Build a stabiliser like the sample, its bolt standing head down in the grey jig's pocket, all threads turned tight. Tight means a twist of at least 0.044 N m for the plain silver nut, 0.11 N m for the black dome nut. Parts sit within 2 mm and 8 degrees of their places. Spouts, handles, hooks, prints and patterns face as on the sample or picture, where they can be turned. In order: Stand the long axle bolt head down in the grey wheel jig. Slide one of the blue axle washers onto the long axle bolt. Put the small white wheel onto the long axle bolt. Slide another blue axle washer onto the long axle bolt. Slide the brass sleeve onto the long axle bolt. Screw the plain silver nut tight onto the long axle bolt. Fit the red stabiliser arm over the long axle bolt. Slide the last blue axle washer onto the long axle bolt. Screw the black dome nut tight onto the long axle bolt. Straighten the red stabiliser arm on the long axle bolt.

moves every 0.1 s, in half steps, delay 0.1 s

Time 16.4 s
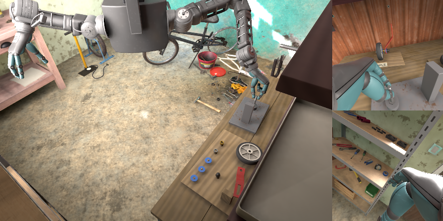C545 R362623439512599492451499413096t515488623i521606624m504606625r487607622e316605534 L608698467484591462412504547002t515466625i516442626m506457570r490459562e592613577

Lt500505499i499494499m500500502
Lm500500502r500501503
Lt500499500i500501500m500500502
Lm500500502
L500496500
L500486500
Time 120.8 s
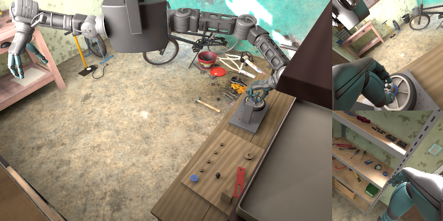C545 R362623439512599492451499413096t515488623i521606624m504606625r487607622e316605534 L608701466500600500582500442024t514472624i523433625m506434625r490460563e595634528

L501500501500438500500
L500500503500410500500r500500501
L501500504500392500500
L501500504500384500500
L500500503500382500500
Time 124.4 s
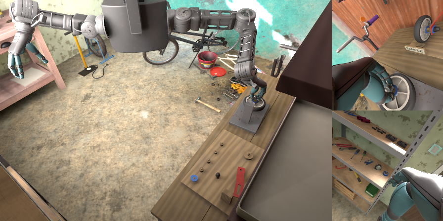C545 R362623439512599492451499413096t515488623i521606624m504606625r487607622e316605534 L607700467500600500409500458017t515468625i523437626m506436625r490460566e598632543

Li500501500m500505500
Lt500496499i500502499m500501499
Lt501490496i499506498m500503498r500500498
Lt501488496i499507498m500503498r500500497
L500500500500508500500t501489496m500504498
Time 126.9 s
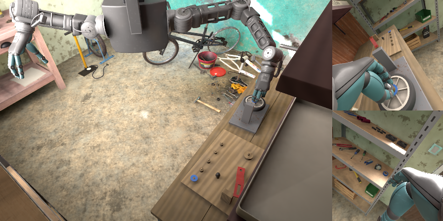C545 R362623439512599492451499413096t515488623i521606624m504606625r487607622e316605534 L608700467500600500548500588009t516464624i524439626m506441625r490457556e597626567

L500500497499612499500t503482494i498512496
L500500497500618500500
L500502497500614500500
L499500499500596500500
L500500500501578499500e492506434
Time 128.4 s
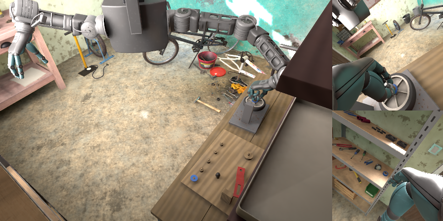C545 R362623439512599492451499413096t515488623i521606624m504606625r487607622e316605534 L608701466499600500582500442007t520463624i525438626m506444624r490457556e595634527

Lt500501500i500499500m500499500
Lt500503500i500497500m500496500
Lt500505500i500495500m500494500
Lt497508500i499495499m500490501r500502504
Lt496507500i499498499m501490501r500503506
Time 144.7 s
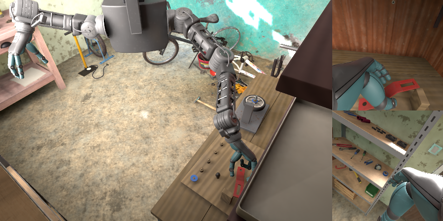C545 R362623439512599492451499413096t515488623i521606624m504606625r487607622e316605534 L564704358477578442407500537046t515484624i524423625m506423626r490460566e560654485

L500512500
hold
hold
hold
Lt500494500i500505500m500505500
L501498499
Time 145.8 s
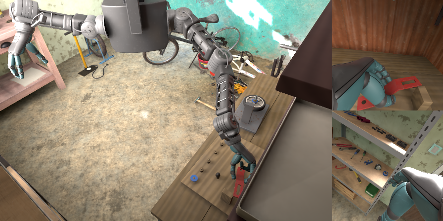C545 R362623439512599492451499413096t515488623i521606624m504606625r487607622e316605534 L565707358477578442407500537030t515476624i524431625m506432626r490460566e559655485

Lt500499500i500505500m500500499
Li500501500m500502499
Lt500493499i500502499m500505499r500500499
L500496500t501487497i499505498m500507498r500500497
L500486500t501484496i499507498m500507497e507488501
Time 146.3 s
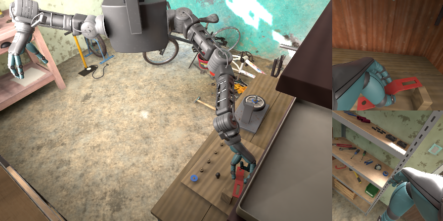C545 R362623439512599492451499413096t515488623i521606624m504606625r487607622e316605534 L565707358477578442407500537027t515476625i524434625m506434626r490460565e559655485

L501472504m500507497r500500497
L504460507i499507498m500508497r500500497
L507446515
L512426528r500500497
L518416545500502500500
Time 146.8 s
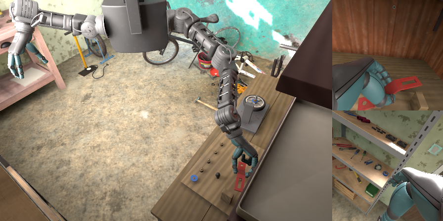C545 R362623439512599492451499413096t515488623i521606624m504606625r487607622e316605534 L565697361477578441407500537025t515474624i523434625m506434625r490460561e564652487

L522418558r500499497e569466552
L525430569500504500500
L531446580500506500500
L536462590501508501500r500499499
L537476594501508501500
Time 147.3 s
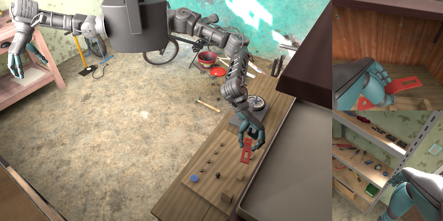C545 R362623439512599492451499413096t515488623i521606624m504606625r487607622e316605534 L572679378476578442408500539025t515474624i523434625m506434625r490459557e581645502

L536482595500508500500
L537490597500508500500t502485496r500499499
L539494598501508501500
L539498598501508501500
L537500597500508500500
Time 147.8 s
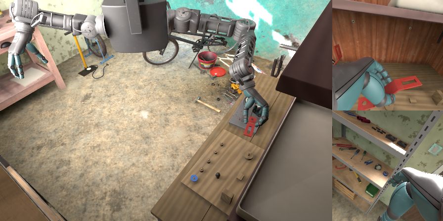C545 R362623439512599492451499413096t515488623i521606624m504606625r487607622e316605534 L581675404471578444411500546025t515474624i523434625m506434625r490457556e595638528

L537502597500508500500
L537502597501508501500
L537500597501508501500
L537500597500508500500e491456602
L537500597500508500500e482456599
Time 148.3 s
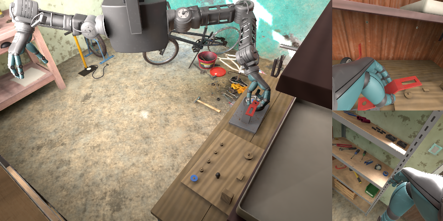C545 R362623439512599492451499413096t515488623i521606624m504606625r487607622e316605534 L591675431467578446414500552025t515474624i523434625m506434625r490457556e598625555

L534504594501508501500e476456588
L534510588501506501500
L527514570500504500500
L518520545
L507516521
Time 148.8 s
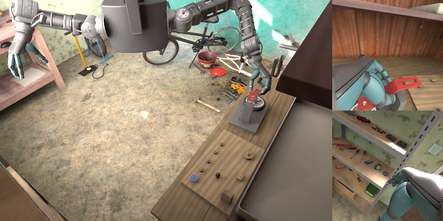C545 R362623439512599492451499413096t515488623i521606624m504606625r487607622e316605534 L599678453465578448417500556025t515474624i523434625m506434625r490457556e592615577

hold
L501502501
hold
hold
L500510497501498499500
L501520496504496496500
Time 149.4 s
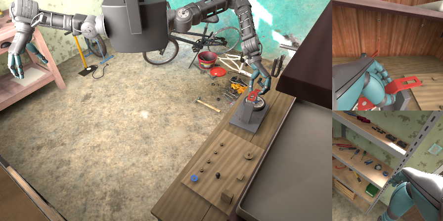C545 R362623439512599492451499413096t515488623i521606624m504606625r487607622e316605534 L600679455465578448417500556025t515474624i523434625m506434625r490457556e592614579

L500528494504494496500
L500528494504494496500
L501522496
L504514499501498499500
L504510499
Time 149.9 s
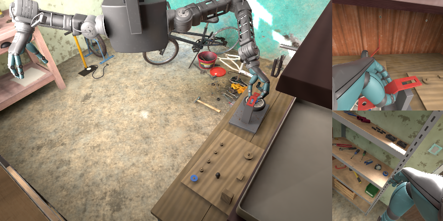C545 R362623439512599492451499413096t515488623i521606624m504606625r487607622e316605534 L600686453469580449415501553025t516474624i523434625m506434625r490457556e593617576

L501508499
L500506500
hold
hold
hold
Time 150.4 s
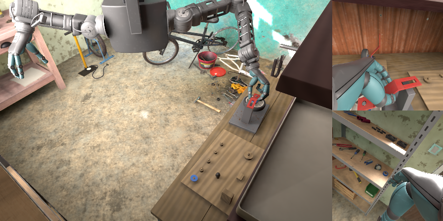C545 R362623439512599492451499413096t515488623i521606624m504606625r487607622e316605534 L600688453469581449415501552025t516474624i523434625m506434625r490457556e594618575

L500504500
L500510500
L500512500
L500510500
L500506500
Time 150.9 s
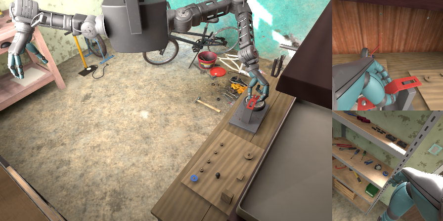C545 R362623439512599492451499413096t515488623i521606624m504606625r487607622e316605534 L600690453469581449415501552025t516474624i523434625m506434625r490457556e594619575

hold
L500502500
Lt500485496m499508497
Lt500489497i500505499m499506498
Lt500496500i500502500m500502500
Lt500501500i500499500m501499500
Lt500503500i500497500m501497500
Lt500504500i500495500m500495500
Lt500509500i500490500m500488500r500502504
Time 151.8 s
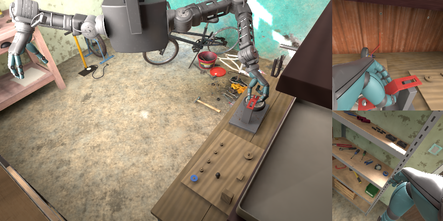C545 R362623439512599492451499413096t515488623i521606624m504606625r487607622e316605534 L600691453469581449415501552030t516477624i524432625m507432625r490457556e594619575

Lt500507500m500491500r500501505
L500500500t499504500r500500506
Lr500501506
hold
L500498500r500501503
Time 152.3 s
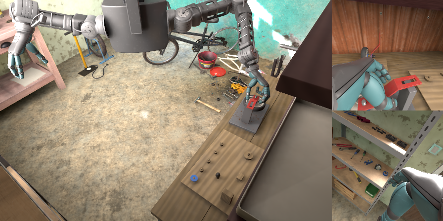C545 R362623439512599492451499413096t515488623i521606624m504606625r487607622e316605534 L600691453469581449415501552047t515484625i524423625m507422625r490459564e594619575

L500488500
L499474499r500500501
L493458493
L488448486
L484454482
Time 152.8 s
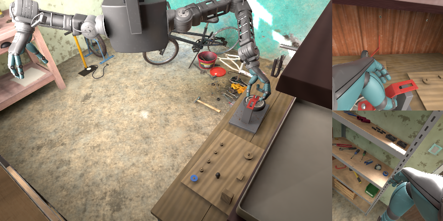C545 R362623439512599492451499413096t515488623i521606624m504606625r487607622e316605534 L599684452470581449415501552047t515484625i524423625m507422625r490460566e594617575

L486472483
L490488490
hold
hold
hold
Li500498500m500501500
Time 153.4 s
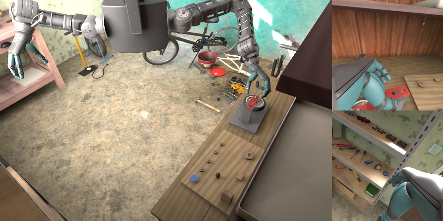C545 R362623439512599492451499413096t515488623i521606624m504606625r487607622e316605534 L597679450469581449415501552047t515484625i524423625m507422625r490460566e594617574

Lt500506501i498491502m499511495
Lt500516501i495481501m498526480
Lt500524499i493478499m499531460
Lt500521498i494482497m501520461
Lt500513497i496490497m501508474
Lm501501488
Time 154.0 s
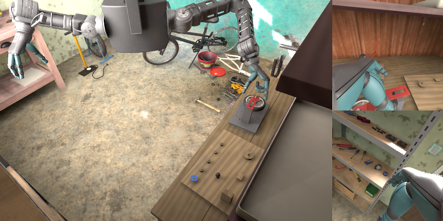C545 R362623439512599492451499413096t515488623i521606624m504606625r487607622e316605534 L597679450469581449415501552066t515507624i517398625m505455588r490460566e594617575

Lm500501494
Lm500500496
hold
L496500496t500485502i500509502
L488500486t501483499i500512501
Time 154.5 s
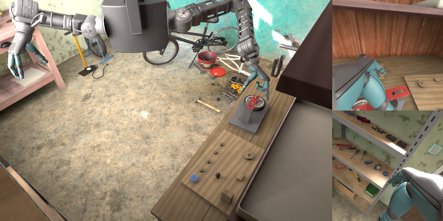C545 R362623439512599492451499413096t515488623i521606624m504606625r487607622e316605534 L597679450469581449415501552071t515512623i515395624m506456574r490460566e594617575

L473500471501502499500t500484496i500512501
L451502450504502499500t500489489i500506498
L434502433506502497500t501489485i500508489
L425504425504502496500t501489487i500511483
L424508424504504496500t501494492i501511484
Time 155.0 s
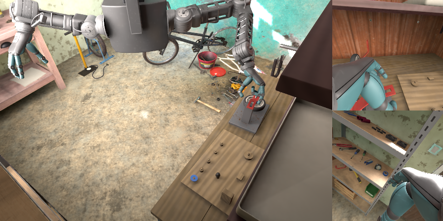C545 R362623439512599492451499413096t515488623i521606624m504606625r487607622e316605534 L587679440470582452416500554039t516489614i515413623m506456574r490460566e597622564

L422516425504504496500t500497497i501504492
L425522425504502496500t500498499i501504497
L426528426504502496500t500498500i500501499
L426532426504504496500t500496500i500503499m500500497r500500498
L425536428503504497500t500500501i500501500m500501500r499500500e471542400
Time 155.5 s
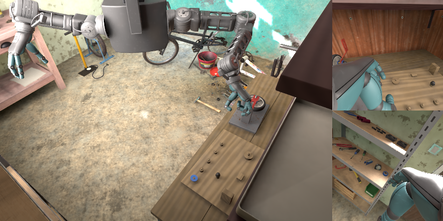C545 R362623439512599492451499413096t515488623i521606624m504606625r487607622e316605534 L567684420472585456417501556026t516481606i516424607m506456574r490460566e598635537

L426538429503502497500t500498500i500503500m500500499r500500499e464534402
L428536428504502496500t500502500i500500501m500500502r500500501e457536406
L428536428504504496500t500501500e450538410
L426536429504504496500e443534412
L428536428504502496500
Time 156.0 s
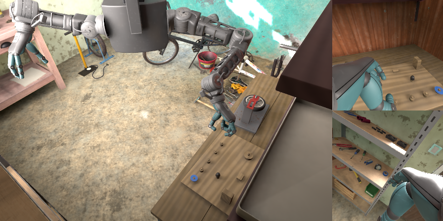C545 R362623439512599492451499413096t515488623i521606624m504606625r487607622e316605534 L548694400473588461419502559024t516480606i516426608m506456574r490460566e587646512

L428536428504502496500
L426536429504504496500
L426536429503504494500
L429536429503502494500
L432534432503502497500e410508438
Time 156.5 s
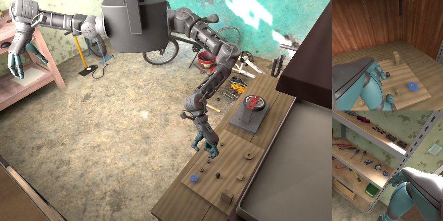C545 R362623439512599492451499413096t515488623i521606624m504606625r487607622e316605534 L529704381476591465421502561025t516481607i516425608m506456574r490460566e568653491

L441530443503502497500
L462524461
L480518481500502497500
L493508493
L499502499500500500500
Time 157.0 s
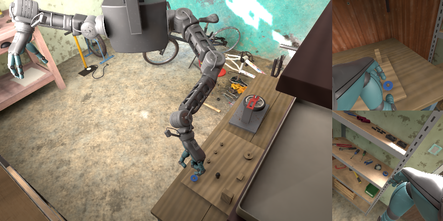C545 R362623439512599492451499413096t515488623i521606624m504606625r487607622e316605534 L516712368478592468422503563025t516481607i516425608m506456574r490460566e549655480

hold
L500500500
L503502497
L511508491
L517518486
L524528481
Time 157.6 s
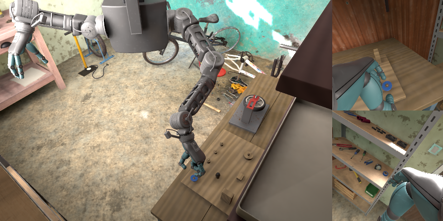C545 R362623439512599492451499413096t515488623i521606624m504606625r487607622e316605534 L517713367478592468422503563025t516481607i516425608m506456574r490460566e548656479

L522532483
L514528488
L504520496
L500510500
hold
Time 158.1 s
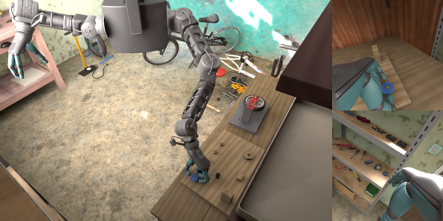C545 R362623439512599492451499413096t515488623i521606624m504606625r487607622e316605534 L521720364478592468422503563025t516481607i516425608m506456574r490460566e544658478

L500500500
hold
Lt501496500i501505500
hold
Li500505500
Lt500498500i500505500
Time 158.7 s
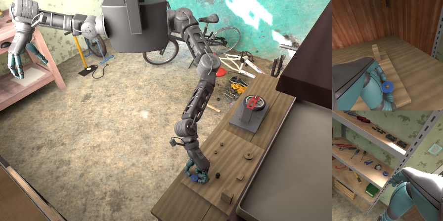C545 R362623439512599492451499413096t515488623i521606624m504606625r487607622e316605534 L521720364478592468422503563020t517477607i517430608m506456574r490460566e544658479

Lt500497500i500505500
Li501505500
Lt500497500i501506500
Lt500500499i501502499m500500499
Lt500498499i500503498m500500497r500500497
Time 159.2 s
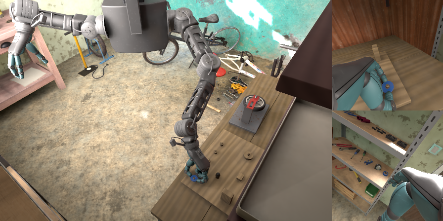C545 R362623439512599492451499413096t515488623i521606624m504606625r487607622e316605534 L521720364478592468422503563014t517475607i518435609m506456574r490460566e544658479

hold
Lt500495499i500504499m500500497r500500497
Lm500500497r500500497
Lm500500497
Lt501497499i501505498m500500497r500500497
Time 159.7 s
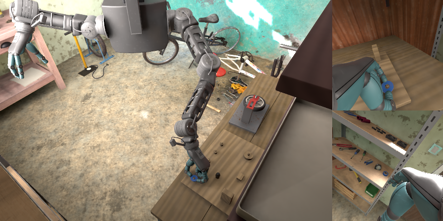C545 R362623439512599492451499413096t515488623i521606624m504606625r487607622e316605534 L521720364478592468422503563013t517474607i517435608m506456570r490460561e544658479

hold
L500496500t500498499m500500497r500499498
L500488500
L503478503m500499498r500499499
L510470513t499499499i500502499m500499500r500499500
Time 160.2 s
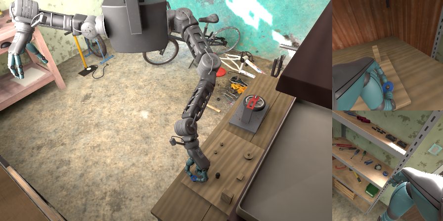C545 R362623439512599492451499413096t515488623i521606624m504606625r487607622e316605534 L521718364478592468422503563012t518473607i518436608m506456566r490459559e545658479

L525464526m500500501r500500501e553482517
L542462549t500499499m500500502
L556462565500498500500i500503499
L564464575
L562462577t500498499
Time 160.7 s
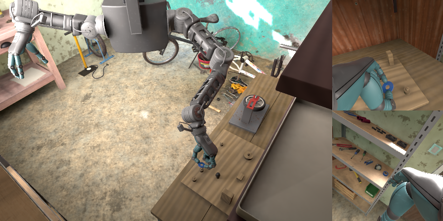C545 R362623439512599492451499413096t515488623i521606624m504606625r487607622e316605534 L531708376478592467421504562012t517473606i518436608m506456567r490459559e561654486

L565460577501498501500i501504499m500500499r500499499
L565458577e575470569
L565458577500498500500e568466571
L565460577e562466577
L565460577503498500500
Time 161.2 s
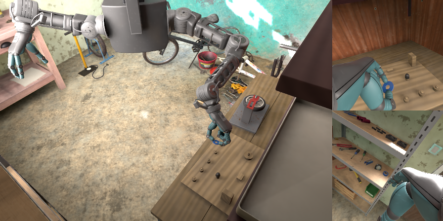C545 R362623439512599492451499413096t515488623i521606624m504606625r487607622e316605534 L547697396479592466420504560012t518472607i518436608m506456566r490458558e582648504

L564460575
L564458575500498500500
L564460575500498500500
L565460577
L565464577501498501500
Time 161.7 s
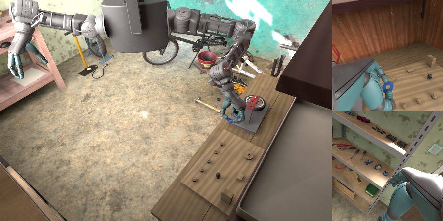C545 R362623439512599492451499413096t515488623i521606624m504606625r487607622e316605534 L565686417480592466419504559012t518472607i518436608m506456566r490458558e595639526

L565468579
L565476579500498500500
L568486579
L569496581500498500500
L570500583e486462595
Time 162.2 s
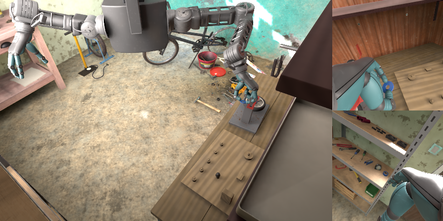C545 R362623439512599492451499413096t515488623i521606624m504606625r487607622e316605534 L582680438480592466418504558012t518472607i518436608m506456566r490458558e599628553

L570500583503498500500e481464592
L568500582501498501500e475468590
L568504579
L565512577500498500500
L555532567
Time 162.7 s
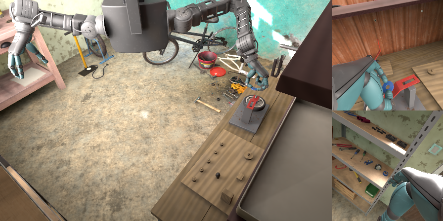C545 R362623439512599492451499413096t515488623i521606624m504606625r487607622e316605534 L601680460480592466417503556012t518472607i518436608m506456566r490458558e593618577

L532562539500498500500
L512578514500498500500
L501564501
L500538500
hold
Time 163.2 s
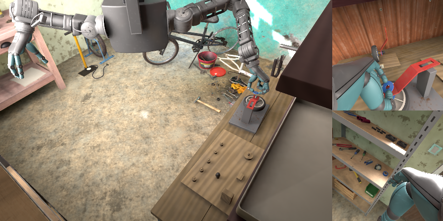C545 R362623439512599492451499413096t515488623i521606624m504606625r487607622e316605534 L606695467481592466417503555012t518472607i518436608m506456566r490458558e591617582

hold
L501500499
hold
L500500500503498497500
L501502499511498491500
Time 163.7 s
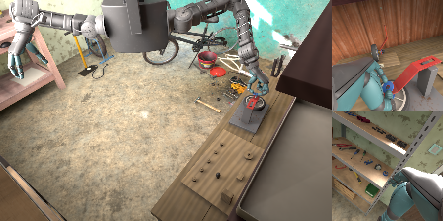C545 R362623439512599492451499413096t515488623i521606624m504606625r487607622e316605534 L607696467481592466417503555012t518472607i518436608m506456566r490458558e592617581

L501504496518500487500
L501504496522500485500
L501506496521500487500
L503508497511500491500
L504508499
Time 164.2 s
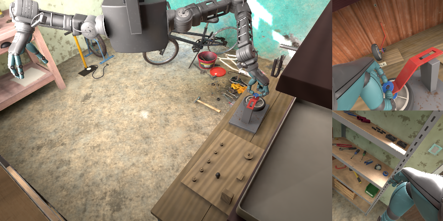C545 R362623439512599492451499413096t515488623i521606624m504606625r487607622e316605534 L607698467492598481417503555012t518472607i518436608m506456566r490458558e594618575

L503510500
L500508500
L499504499
hold
hold
L500504500
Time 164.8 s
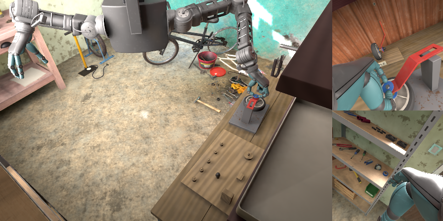C545 R362623439512599492451499413096t515488623i521606624m504606625r487607622e316605534 L608700467492598481417504555012t518472607i518436608m506456566r490458558e594619574

L500508500
hold
hold
hold
Lt500499500i500502499
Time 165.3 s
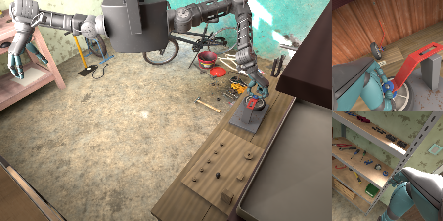C545 R362623439512599492451499413096t515488623i521606624m504606625r487607622e316605534 L608701467492598481417504555012t518472607i518436608m506456566r490458558e595619573

Lt499500500i500501500
Lt500502500i500498500
Lt500505500i500495500
Lt499510500i499488499m500500502r500501502
Lt499507500i499491499m500501505r500502504
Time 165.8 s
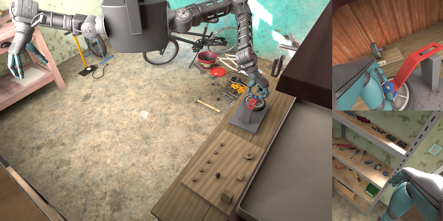C545 R362623439512599492451499413096t515488623i521606624m504606625r487607622e316605534 L608701467492598481417504555017t517476607i518433608m506456566r490458558e595619573

Lt499503499m500500505r500501505
Lm500500505r500501505
L500494500
L500482500m500500502
L499466496r500500501
